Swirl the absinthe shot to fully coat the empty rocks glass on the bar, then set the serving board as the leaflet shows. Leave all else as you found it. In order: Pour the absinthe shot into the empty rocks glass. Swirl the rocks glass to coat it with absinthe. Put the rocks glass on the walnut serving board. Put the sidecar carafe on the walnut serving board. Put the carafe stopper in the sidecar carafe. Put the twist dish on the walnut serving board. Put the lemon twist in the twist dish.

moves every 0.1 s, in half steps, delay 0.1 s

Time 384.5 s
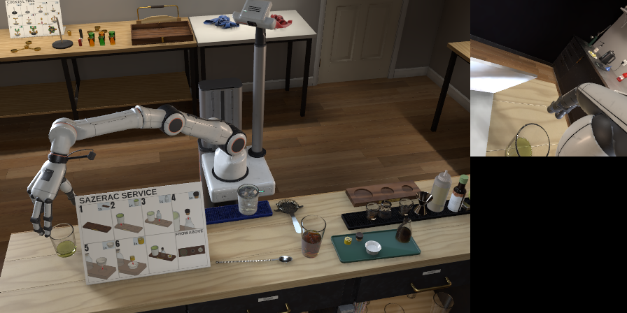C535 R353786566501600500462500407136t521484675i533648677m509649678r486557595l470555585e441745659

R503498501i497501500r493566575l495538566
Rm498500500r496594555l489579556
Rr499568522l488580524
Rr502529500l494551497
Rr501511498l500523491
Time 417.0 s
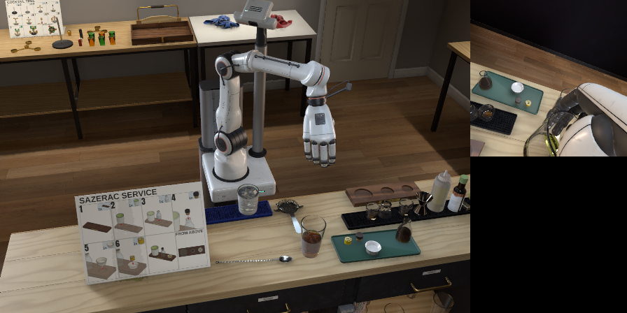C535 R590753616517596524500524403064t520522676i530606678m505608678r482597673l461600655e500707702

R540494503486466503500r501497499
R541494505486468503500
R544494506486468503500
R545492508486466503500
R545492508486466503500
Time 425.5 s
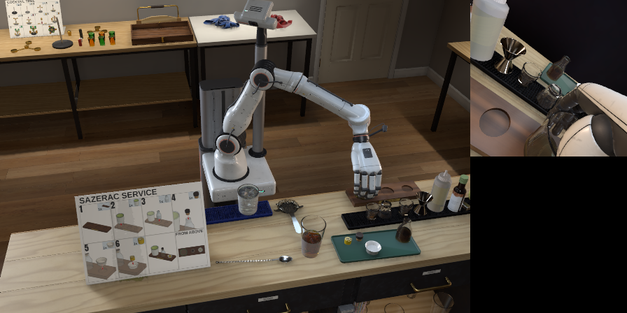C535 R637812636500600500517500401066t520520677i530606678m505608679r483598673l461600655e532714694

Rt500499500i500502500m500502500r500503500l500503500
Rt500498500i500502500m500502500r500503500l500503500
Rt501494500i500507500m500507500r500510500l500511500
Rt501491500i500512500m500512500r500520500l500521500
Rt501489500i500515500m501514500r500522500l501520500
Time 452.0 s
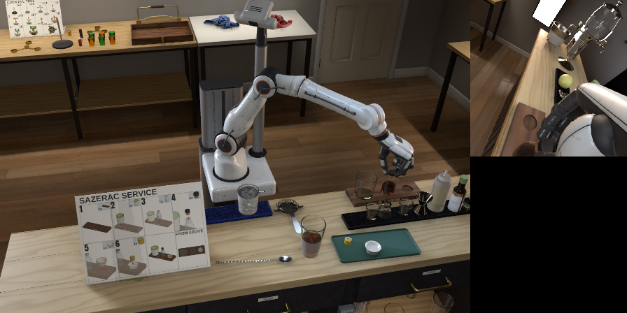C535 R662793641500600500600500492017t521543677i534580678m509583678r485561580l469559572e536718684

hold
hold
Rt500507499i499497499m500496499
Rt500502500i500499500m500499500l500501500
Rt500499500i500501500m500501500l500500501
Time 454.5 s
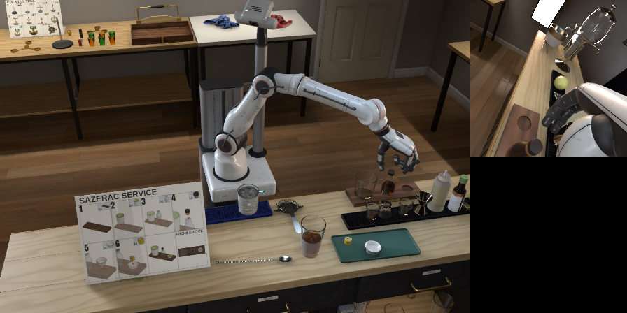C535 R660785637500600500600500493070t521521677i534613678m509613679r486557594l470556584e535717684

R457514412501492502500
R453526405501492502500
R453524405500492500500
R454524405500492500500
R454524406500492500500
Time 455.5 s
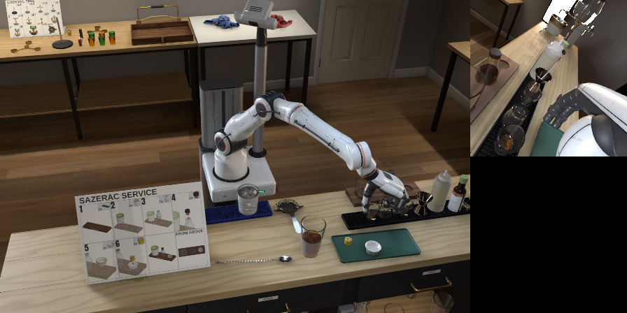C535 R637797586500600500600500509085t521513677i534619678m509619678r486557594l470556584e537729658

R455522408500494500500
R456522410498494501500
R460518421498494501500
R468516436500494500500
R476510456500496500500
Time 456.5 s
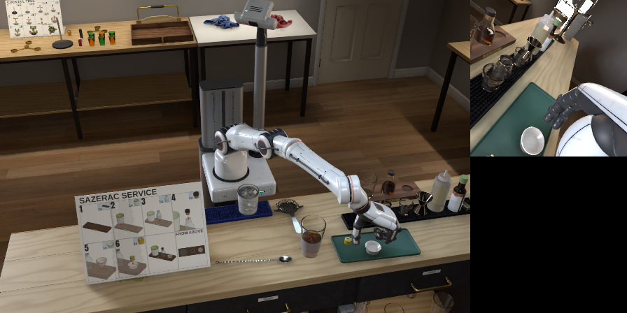C535 R624804558500600500598500518085t521513677i534619678m509619678r486557594l470556584e540756634

R497496504
hold
hold
hold
R505510509t500504500i500497500m500495500
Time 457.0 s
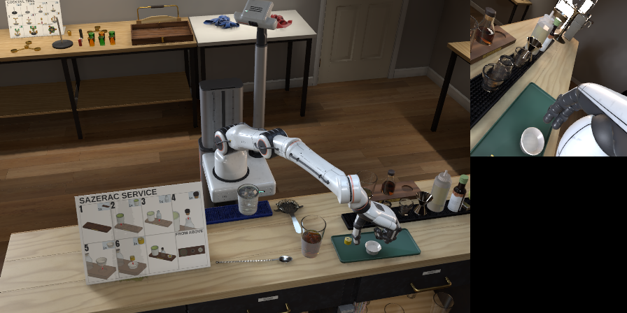C535 R624804558500600500598500518085t521513677i534619678m509619678r486557594l470556584e540756634

R512524514t500505500i500496500
R517532518i500496500m500494500
R515534515t500504500i500495500m500494500
R508530511i500495500m500494500
R503526505t500503500i500495500m500494500
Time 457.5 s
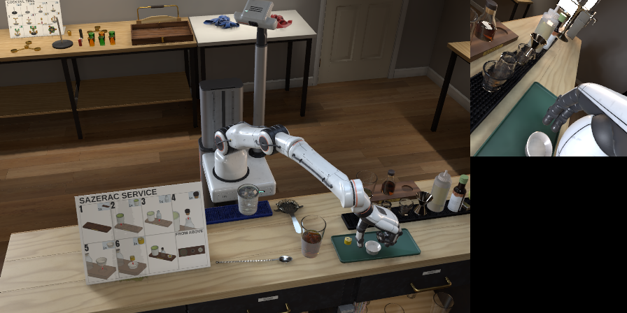C535 R628812561500600500598500518073t522519677i534614678m509612679r486557594l470556584e541753637

R499520503t500504500i500495500m500494500
R496514502i500494500m500494500
R496506502t500504500i500494500m500494500
Rt500505500i500494500m500494500
Rt500505500i500494500m500494500
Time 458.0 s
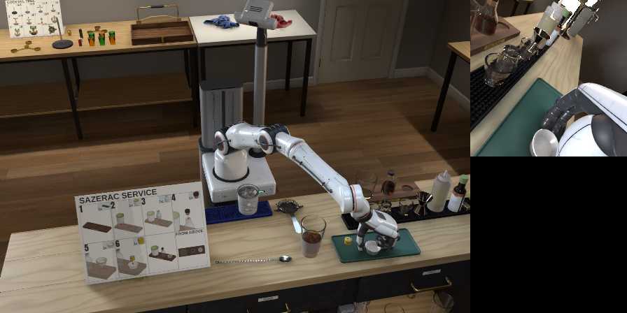C535 R628816561500600500598500517059t522524677i534605678m509602679r486557594l470556584e541753637

Rt500505500i500494500m500494500
Rt500506500i500494500m500494500
Rt499506499i500494499m500498499
Rt499501499i500494500
Rt500503499i500499500m500497499
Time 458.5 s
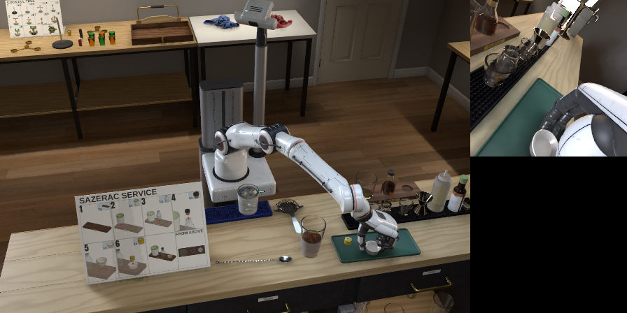C535 R629816561500600500598500517047t521529677i534597678m509597679r486557594l470556584e541753637

Rt501507499i500498500m500494499r500500498l500500499
Rt501513499i499497499m499493499r500500496l501500496
Rt501515498i499495499m499493498r500500496
Rr500500496l501501496
Ri499494498m500492497r500500496l501501496
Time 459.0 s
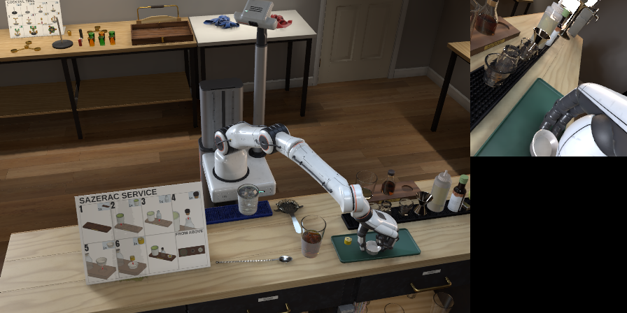C535 R629816561500600500598500517045t522530677i533596678m509596679r486557590l470556581e541753637

Rr500500496
Rr500501496l500501497
Rr500501496l500501497
hold
Rr500501496l500501497
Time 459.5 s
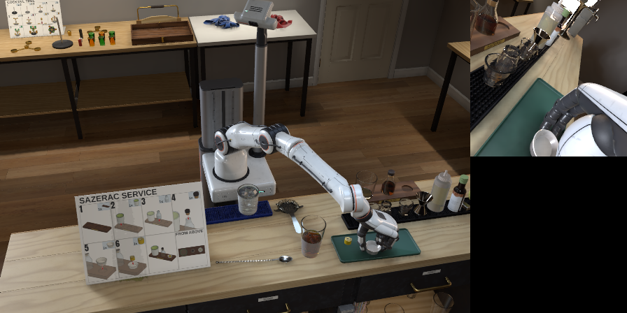C535 R629816561500600500598500517044t522530677i533595678m509596678r486557584l470558575e541753637

hold
R497482504
R500460504r499502498l500501499
R509436513500506500500
R520424525500512500500i500495499
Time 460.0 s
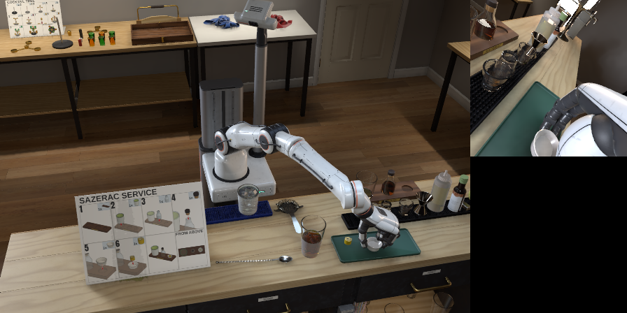C535 R629811561500600500599500517040t522533676i533594677m509594678r486559580l469559573e541752637

R535412540498518501500m500493498r500502499
R542412548498522501500
R545414558500522500500
R545416562500522500500
R546422569497520499500
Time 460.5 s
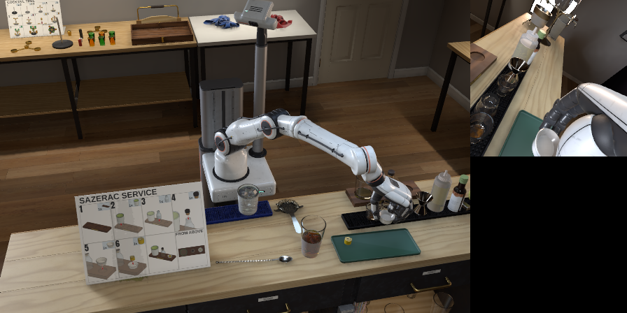C535 R640788574500600501600500498040t522533676i534593677m509594678r486561579l469560572e542742647

R542428575497518499500
R542432582499516498500
R542434587499516498500
R540442587500516500500
R539444590500514500500
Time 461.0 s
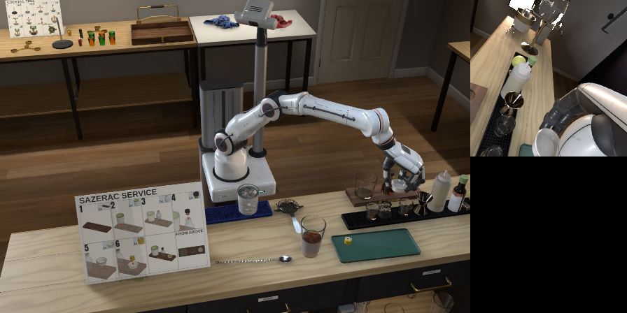C535 R652770595500600500598500481040t522533676i534593677m509594678r486561579l469560572e543731662

R538448593499512498500
R538452596497512499500
R541462598500514500500
R544476599500514500500
R546506594500516500500
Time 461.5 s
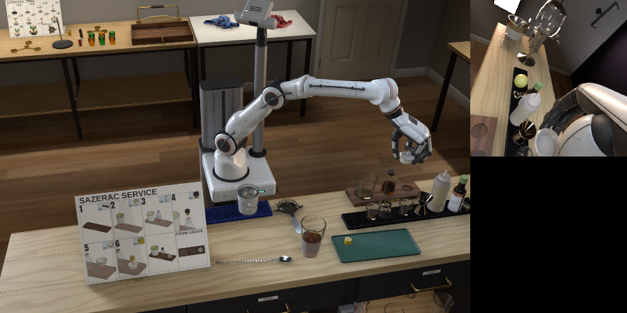C535 R664759621500600500595500467040t522533676i534593677m509594678r486561579l469560572e545725675

R544534587500516500500
R540566570500514500500
R534584550499512498500
R526598531499510498500
R519602519499508498500
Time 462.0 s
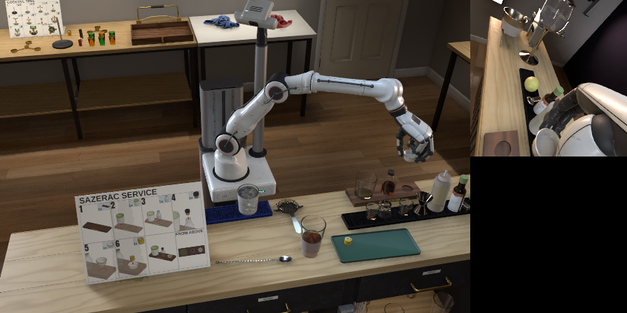C535 R676774640500600500589500455040t522533676i534593677m509594678r486561579l469560572e547724685

R516604509499508498500
R514600504499506498500
R509586500500504500500
R504562498501504497500
R499532498
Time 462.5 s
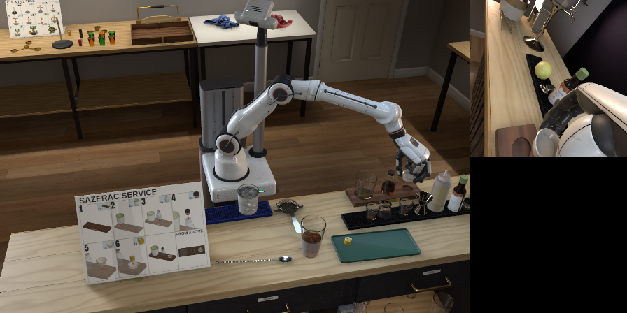C535 R680800642499600500586501449040t522533676i534593677m509594678r486561579l469560572e551726686

R497510499
hold
R497498499
Rt499510498
hold
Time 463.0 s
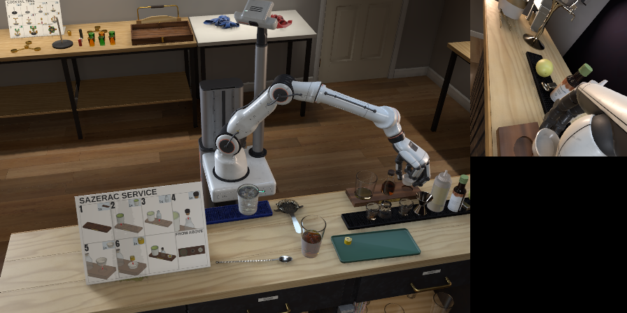C535 R681804641501600500586500448040t522533676i534593677m509594678r486561579l469560572e551726686

hold
R497498499
hold
R497496499
R497496499
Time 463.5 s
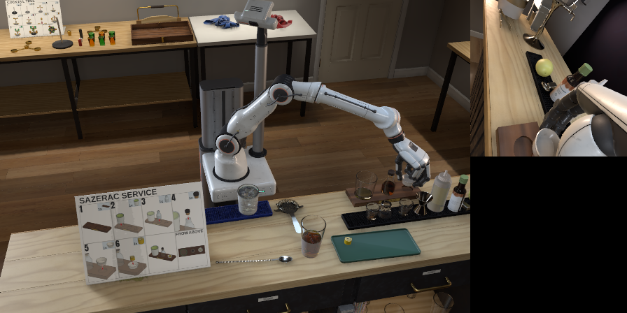C535 R681804641501600500586500448040t521533676i534593677m509594678r486561579l469560572e551726686

hold
R500504504
R508516516
R514528522
R513530520
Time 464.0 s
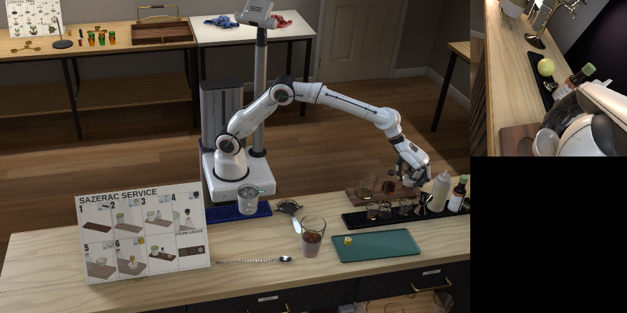C535 R682806643500600500586500448040t521533676i534593677m509594678r486561579l469560572e552727686

R506528515
R499522507500500500500
R498516501
R497512499
R496512500
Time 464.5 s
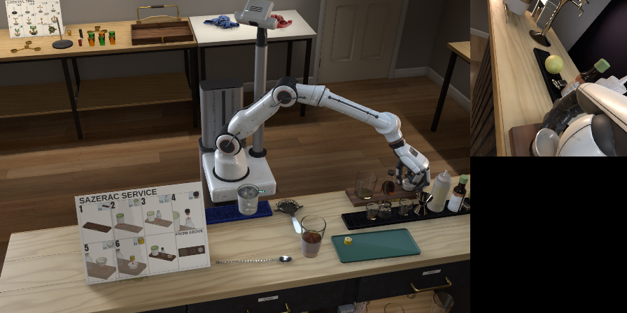C535 R684813645500600500586500448040t521533676i534593677m509594678r486561579l469560572e555729686

R496508502
R496508502
hold
hold
hold
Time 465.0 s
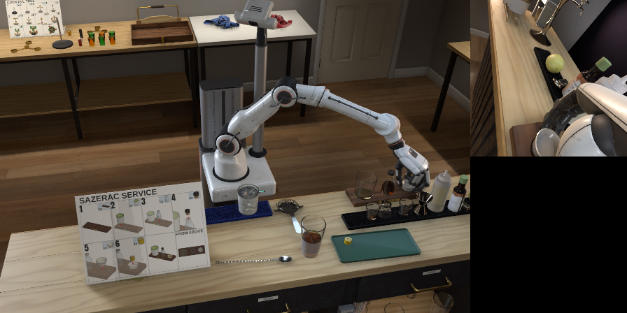C535 R684814645500600500586500448039t521533676i534593677m509594678r486561579l469560572e555729686

hold
hold
hold
hold
hold
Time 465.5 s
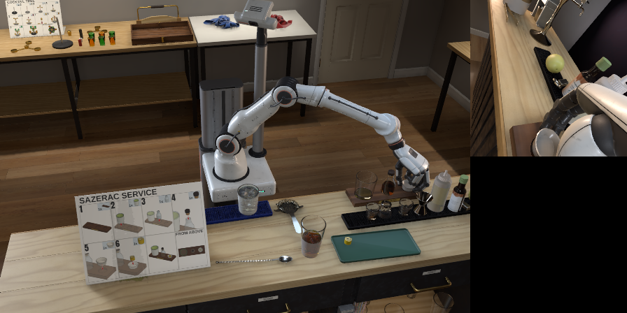C535 R684814645500600500586500448039t521533676i534593677m509594678r486561579l469560572e555729686

hold
Rt501510498
hold
hold
hold
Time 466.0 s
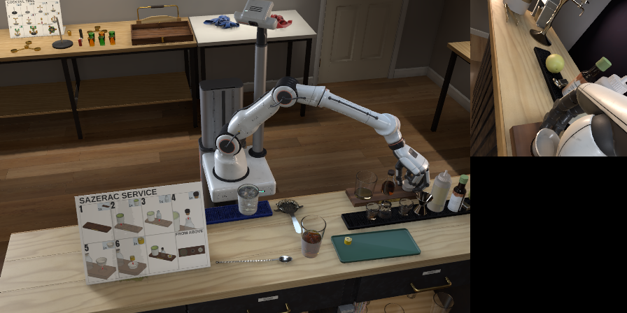C535 R684814645500600500586500449040t521533676i534593677m509594678r486561579l469560572e555729686

hold
hold
R496502502
R495500503
hold
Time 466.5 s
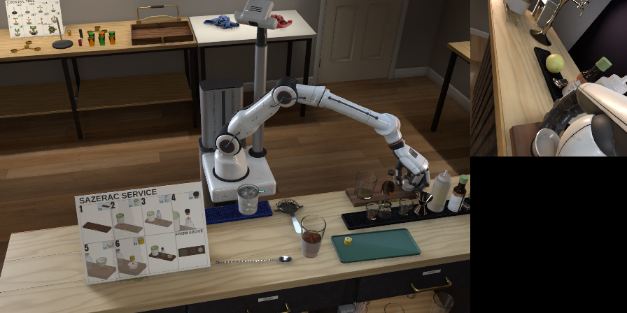C535 R684814645500600500586500449040t521533676i534593677m509594678r486561579l469560572e555729686

R495504503
hold
hold
R496500502t500505499i500498499m500496499
R496498502t500499500i500499500m500499500
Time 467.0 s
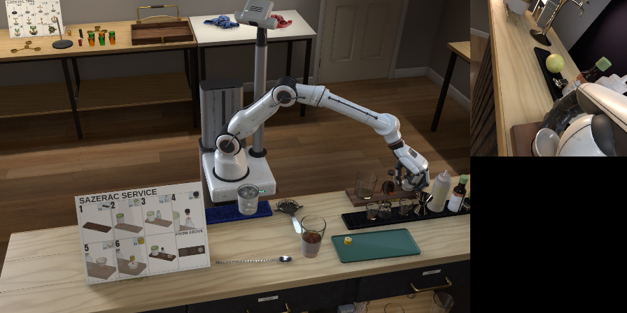C535 R684814645500600500586500449039t522533676i534593677m509594678r486561579l469560572e555729686

Ri500501500m500501500
Rt500499500i500502500m500502500
Rt500499500i500503500m500503500
Rt500498500i500503500m500503500
Rt500491500i500511501m500513500r500498505l501497503
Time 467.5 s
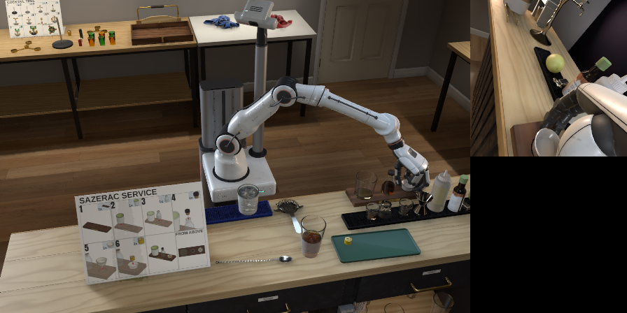C535 R683814646500600500586500448044t521531676i534596677m509596678r486561579l469560572e555729686

R497496499t500487501i500512501m500517500l500498504
Rt500487500i500511500m500517499r500498510l501497508
Rt500497500i500507500m500506500r500498507l500500505
R498498501t500504500i500502500m500498500r500500505l501500503
Rr500500503l501500502
